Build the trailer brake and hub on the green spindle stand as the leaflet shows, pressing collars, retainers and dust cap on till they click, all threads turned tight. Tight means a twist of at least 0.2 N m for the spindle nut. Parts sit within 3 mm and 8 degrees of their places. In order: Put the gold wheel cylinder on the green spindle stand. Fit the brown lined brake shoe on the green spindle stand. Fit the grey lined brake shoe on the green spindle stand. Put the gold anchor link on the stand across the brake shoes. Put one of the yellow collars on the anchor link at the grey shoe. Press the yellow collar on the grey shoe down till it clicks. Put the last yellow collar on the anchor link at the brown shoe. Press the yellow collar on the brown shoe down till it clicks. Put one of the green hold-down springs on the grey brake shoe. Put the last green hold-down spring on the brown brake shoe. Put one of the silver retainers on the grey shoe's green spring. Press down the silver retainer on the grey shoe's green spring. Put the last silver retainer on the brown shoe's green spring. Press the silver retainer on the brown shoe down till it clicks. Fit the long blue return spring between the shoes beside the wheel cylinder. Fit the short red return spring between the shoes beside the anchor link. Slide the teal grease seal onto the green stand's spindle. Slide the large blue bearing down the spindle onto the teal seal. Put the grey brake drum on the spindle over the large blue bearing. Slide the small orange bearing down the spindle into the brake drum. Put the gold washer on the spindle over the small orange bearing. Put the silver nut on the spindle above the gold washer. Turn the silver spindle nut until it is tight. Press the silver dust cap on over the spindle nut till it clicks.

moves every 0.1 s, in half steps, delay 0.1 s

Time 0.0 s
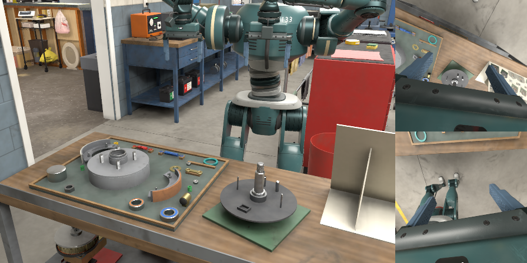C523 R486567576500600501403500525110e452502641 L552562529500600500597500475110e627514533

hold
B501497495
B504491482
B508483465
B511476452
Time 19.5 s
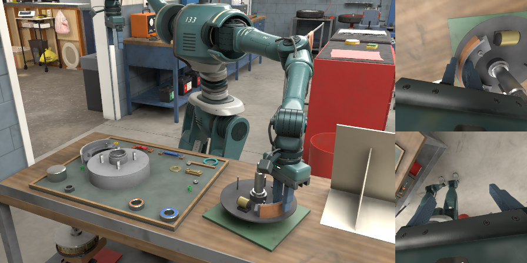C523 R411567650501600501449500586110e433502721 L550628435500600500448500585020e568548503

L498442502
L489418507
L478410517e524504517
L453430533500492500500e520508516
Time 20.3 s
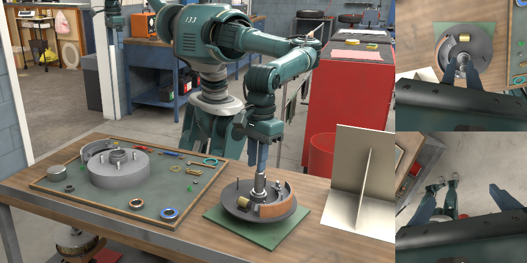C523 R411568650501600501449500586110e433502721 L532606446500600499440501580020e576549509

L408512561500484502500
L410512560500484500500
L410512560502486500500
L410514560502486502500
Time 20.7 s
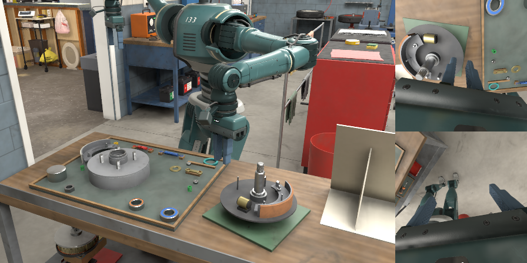C523 R411567650501600501449500586110e433502721 L512609460500600499431501572020e573547507

L410512560500484502500
L410512559500484500500
L410512559500484500500
Re500498500 L412512560500484500500e439486475
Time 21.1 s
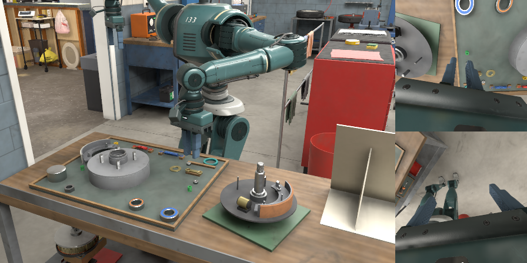C523 R411567650501600501449500586110e433502721 L493611473500600499423501564020e564546501

L410510560500486502500
L410510559500486502500
L412514560502484500500
L410512559502484500500
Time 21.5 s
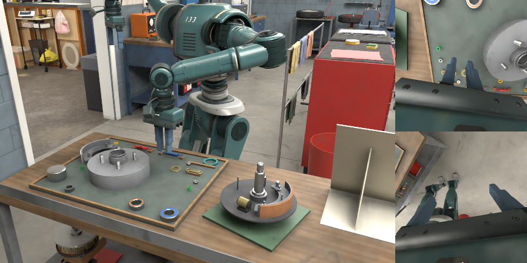C523 R411567650501600501449500586110e433502721 L473614487500600499416500554020e549544496

L410512559500484500500
L410510560500484502500e405496497
L410512560500486502500e406496503
L412512558500486500500e406502509
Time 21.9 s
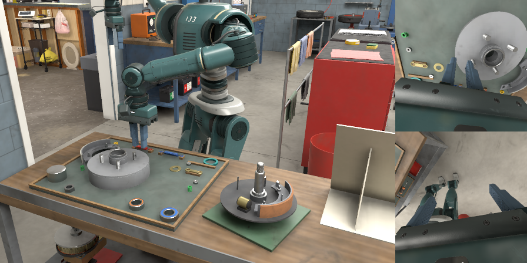C523 R411567650501600501449500586110e433502721 L453616500500600500410500544020e528543494

Re500508500 L412512560500484500500e403504517
L410512560500484502500
L410510559500486502500
L410510560500486500500
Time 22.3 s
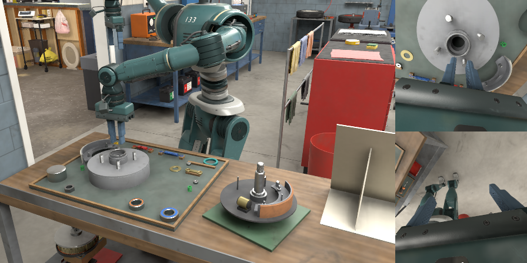C523 R411567650501600501449500586110e432502721 L433619514500600500406500533020e507544497

L410512560500484500500
L410512560500484502500
L412512560500486502500
L414514558500486500500
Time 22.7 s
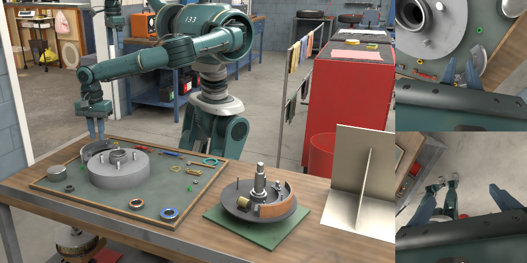C523 R411567650501600501449500586110e432502721 L414622527500600500402500522020e486547507

L421520553500486500500
L448534534498490502500
L478540515
L494528503
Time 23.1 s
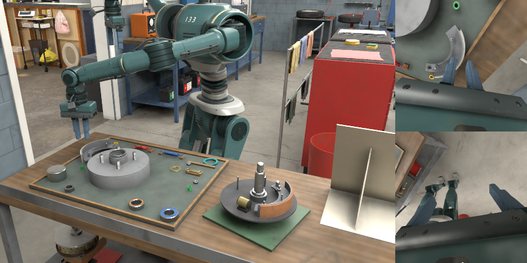C523 R411568651501600501449500586110e432502721 L400628537500600500401501513020e471552522

hold
hold
hold
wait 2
L500500498
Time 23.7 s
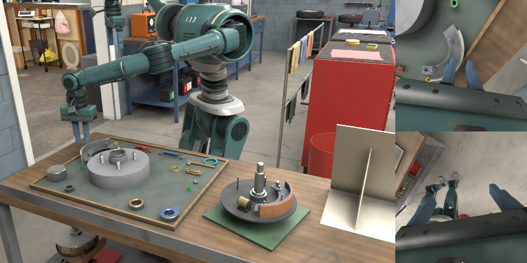C523 R411567650501600501449500586110e432502721 L399630537500600500401500513020e470554523

hold
L502500498
hold
hold
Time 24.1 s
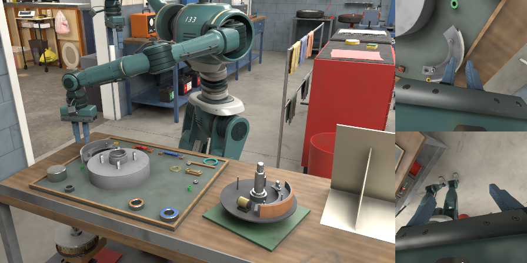C523 R411567650501600501449500586110e432502721 L399630537500600500401500513020e470554523

L498522500
L498542500
L500542500502502498500
L500530500
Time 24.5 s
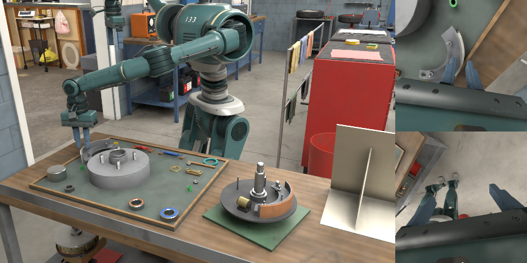C523 R411567650501600501449500586110e432502721 L399636537500600500401500514020e470557524

L500516500500500500500
hold
L500500500
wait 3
L500500500500500500479
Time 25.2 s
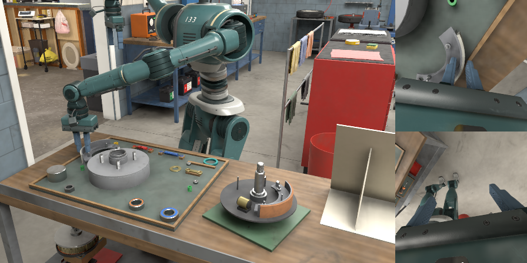C523 R411567650501600501449500586110e432502721 L399639537501600500401501514020e469560525

hold
hold
hold
hold
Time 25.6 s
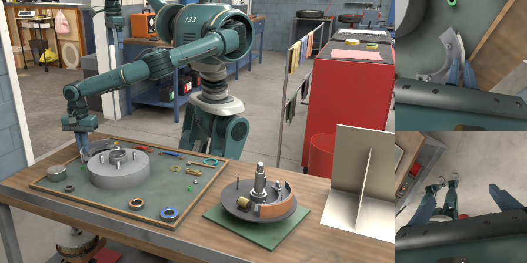C523 R411567650501600501449500586110e432502721 L399639537501600500401500514008e469560525

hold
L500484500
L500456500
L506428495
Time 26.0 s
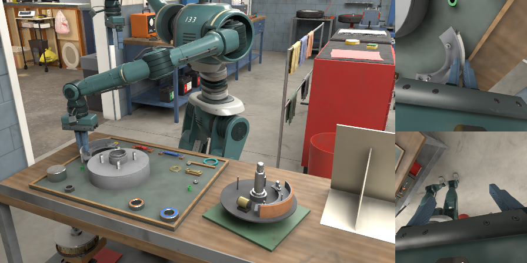C523 R411568650501600501449500586110e432502721 L399637537500600500401500514007e470559525

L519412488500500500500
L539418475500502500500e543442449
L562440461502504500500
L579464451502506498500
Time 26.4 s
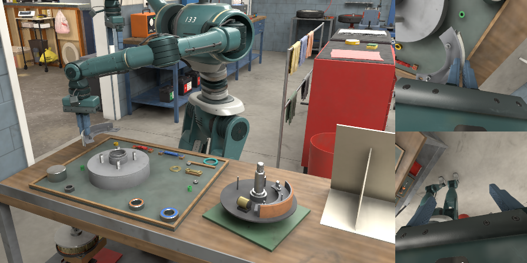C523 R411568650501600500449500586110e432502721 L405620533500600500401500515007e475548517

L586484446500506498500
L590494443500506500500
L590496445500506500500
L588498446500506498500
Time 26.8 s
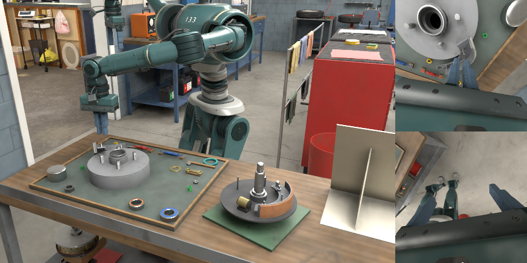C523 R411567650501600500449500586110e432502721 L424616521499600500402499520004e493543503

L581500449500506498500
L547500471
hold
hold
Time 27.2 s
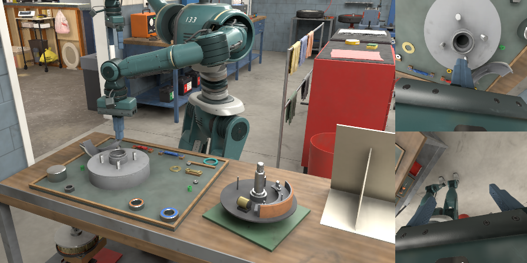C523 R411567650501600501449500586110e432502721 L438615512500600500403500523000e509543497

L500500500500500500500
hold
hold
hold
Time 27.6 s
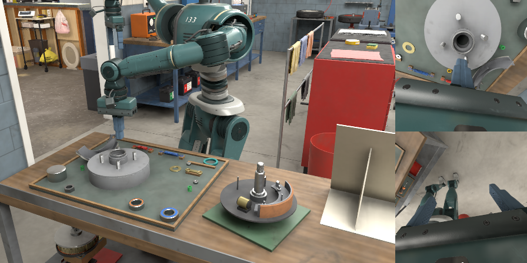C523 R411567650501600501449500586110e432502721 L438615512500600500403500523000e510543497

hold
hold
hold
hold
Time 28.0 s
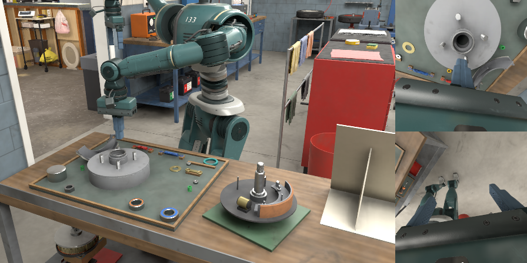C523 R411567650501600501449500586110e432502721 L438615512500600500403500523000e510543497

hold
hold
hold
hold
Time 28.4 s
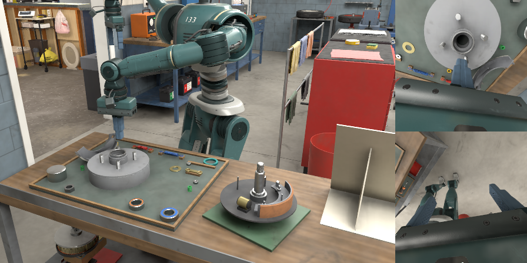C523 R411567650501600501449500586110e432502721 L438615512500600500403500523000e510543497

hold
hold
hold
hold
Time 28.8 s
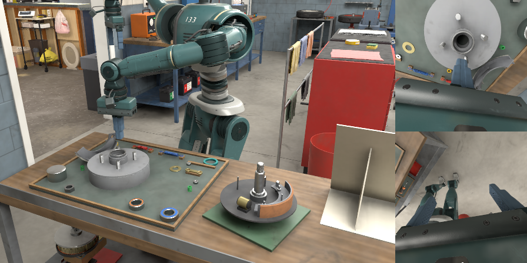C523 R411567650501600501449500586110e432502721 L438615512500600500403500523000e510543497

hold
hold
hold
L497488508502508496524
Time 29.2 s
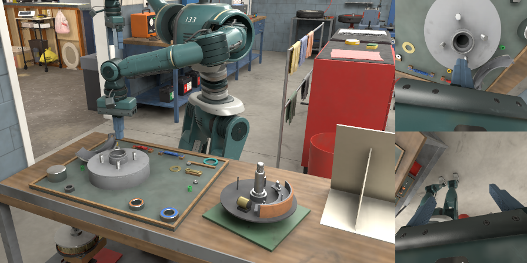C523 R411567650501600501449500586110e432502721 L438615512500600500403500523000e510543497

L494478519503520490500
L490484533504536481500
L487498542505548473500
L487506546505552471500
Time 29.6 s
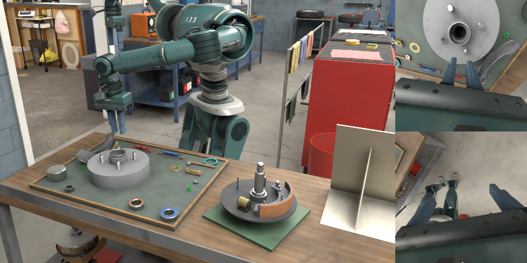C523 R411567650501600501449500586110e432502721 L436612517510599501410509542023e504542498

L487506546507552471500
L487506546507554471500
L485506544507554471500
L485506544507554471500
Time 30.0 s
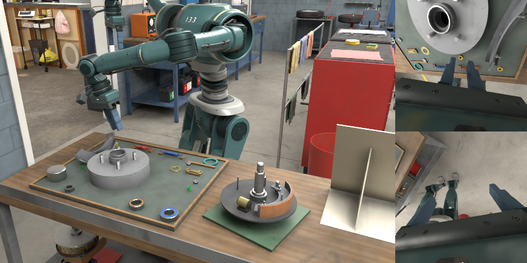C523 R411567650501600501449500586110e432502721 L433614528532595497438523575024e488543507

L485506542505554473500
L482506540495554474500
L480504536483552478500e438498571
L480504536480554480500e439482579
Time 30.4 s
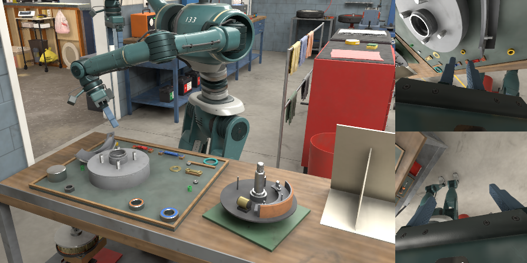C523 R411567650501600501449500586110e432502721 L430615537547586480479533592024e473546519

L478502537478554482500e447482581
L476502535478554482500
L476502535478554482500
L476504535478554480500
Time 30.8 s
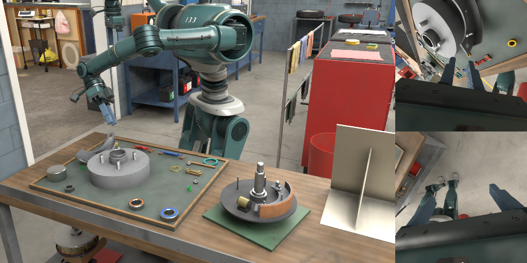C523 R411567650501600501449500586110e432503721 L425616544543573447523548584024e461544537

L477510531480550482500
L477526529482542486500
L481540526487532489500e488544550
L490548517493518493500
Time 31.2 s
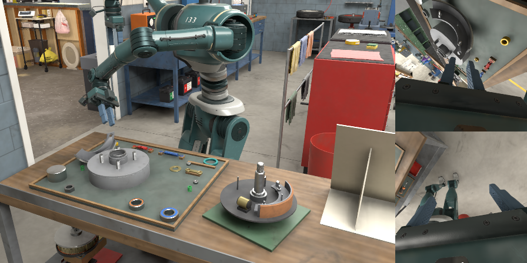C523 R411567650501600501449500586110e433503721 L420620551528559424556555563024e455547552

L497546506498506498500
L498528502
L500510500
hold
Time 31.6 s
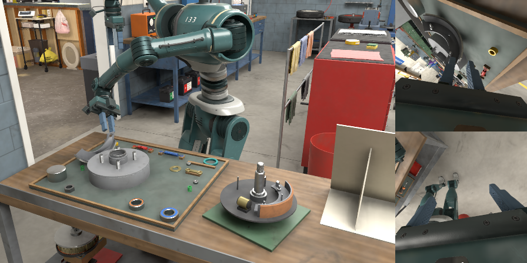C523 R411567650501600501449500586110e432502721 L419627553525556421560555559024e455555557

hold
L506506485504502500500
L511512473508502497500
L511516471508502497500
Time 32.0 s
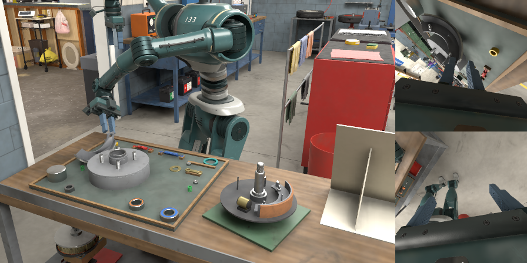C523 R411567651501600500449500586110e432502721 L420628551525558422560553559024e455555555

L509514475
L508514479502500500500
L506514483
L506514483
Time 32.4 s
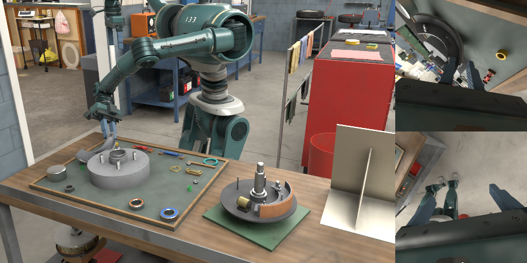C523 R411567650501600500449500586110e432502721 L422632546525560424561551560024e456555550

L506512485
L503508492
hold
hold
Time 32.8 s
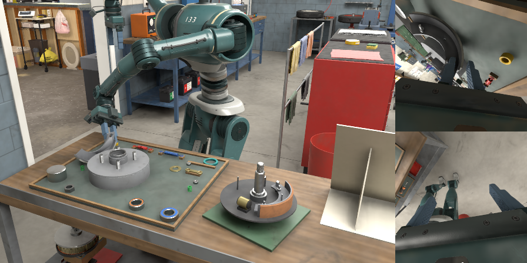C523 R411567650501600500449500586110e432502721 L422634543525560424561551560024e457556548

L500498500
L500498500500500500476
hold
hold
hold
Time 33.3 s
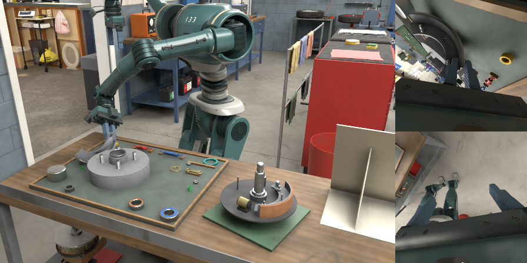C523 R411567650501600501449500586110e432502721 L422634543525560424561551560010e457556548

hold
hold
L500496500
L500480500
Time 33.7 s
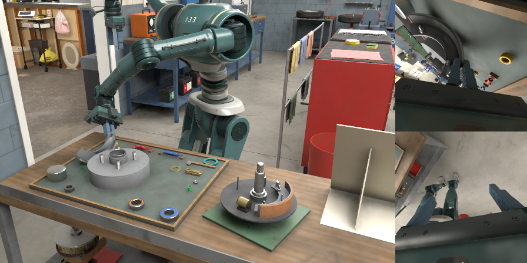C523 R411567650501600501449500586110e432502721 L422634543525560424561550561006e457556548

L502464500500500502500
L502470502509500509500
L502484504516500518500
L502490504521500522500
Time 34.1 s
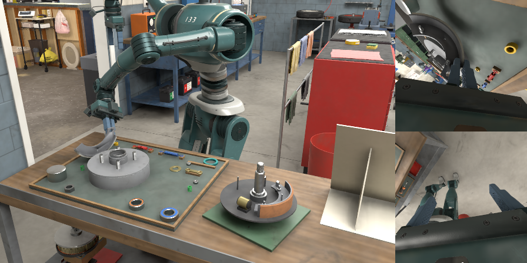C523 R411567650501600501449500586110e432502721 L423628543522565428559550563006e458551544

L503492506523500524500
L503494506525500523500
L505494506525500525500
L505496506523500526500
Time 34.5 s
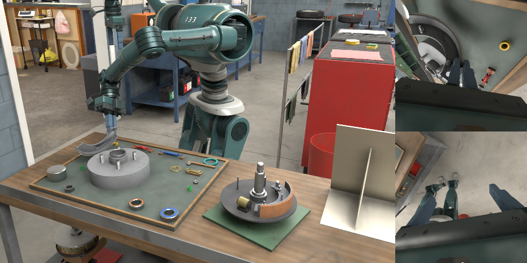C523 R411567650501600500449500586110e432502721 L423627545509580441551547572006e463544532

L503498506523500524500
L503500508525500523500
L503500506525500525500
L503500506523500526500
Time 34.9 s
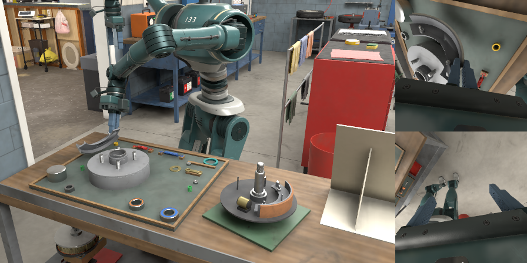C523 R411567650501600500449500586110e432502721 L424627546492590458543541581006e471542521

L503500506523498524500
L503502508525498523500
L503504508525500523500
L505504507523500524500
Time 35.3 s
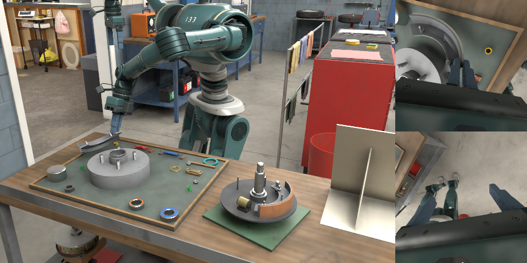C523 R411567650501600500449500586110e432502721 L425627548476594476535532588006e482542511

L505504506523500526500
L503506506525500525500
L503508508525500523500e553522472
L501510508525498523500e552526476
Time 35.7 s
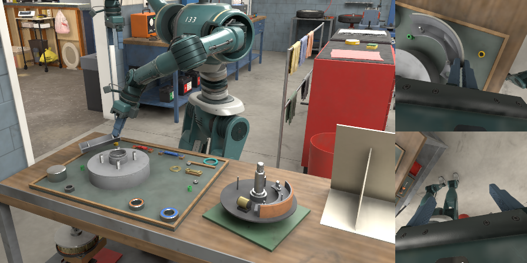C523 R411567650501600500449500586110e432502721 L426629549459591494530520593006e494547503

L503512508525498525500e554534480
L503512508523500526500
L503512508523500524500
L503512508523500522500
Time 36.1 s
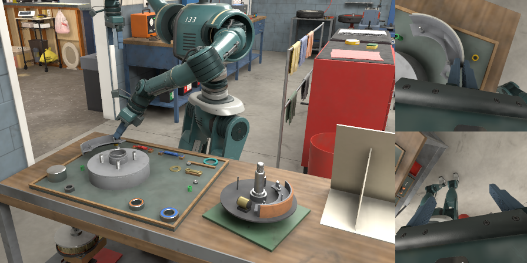C523 R411567650501600500449500586110e432502721 L426631551443581510527508596006e505554498

L503510506518500518500
L502506502509500511500
L500500500
hold
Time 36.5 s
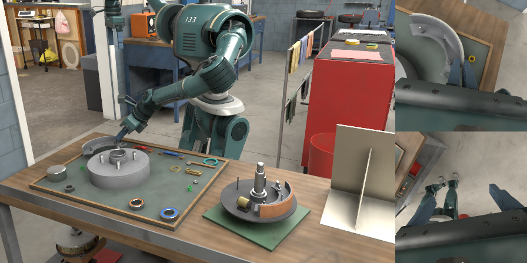C523 R411567650501600501449500586110e432502721 L427633552435573519527500596006e514561497

hold
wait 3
L500498502
hold
L500500500500500502500
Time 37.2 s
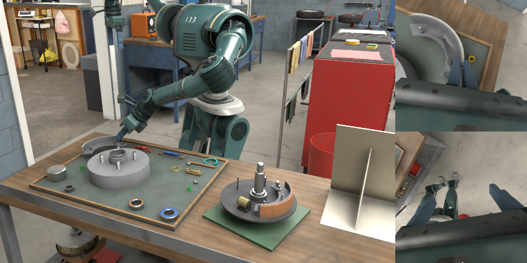C523 R411567650501600501449500586110e432502721 L426633552435574518527500596006e514561497

L500500500
hold
L500504500
L500514500
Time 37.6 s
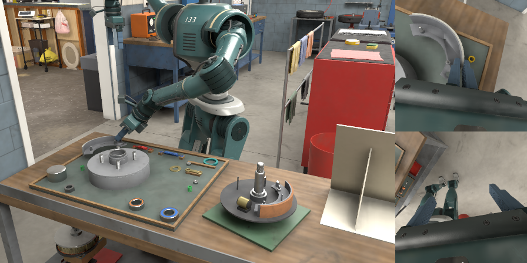C523 R411567650501600501449500586110e432502721 L426633552434573519527500596006e514561497

L500520500
L500516500
L500508500
hold
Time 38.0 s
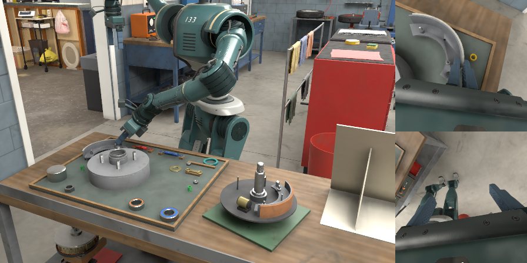C523 R411567650501600501449500586110e432502721 L426637552434573519527500596006e514564498

hold
hold
L500502500500500498514
hold
hold
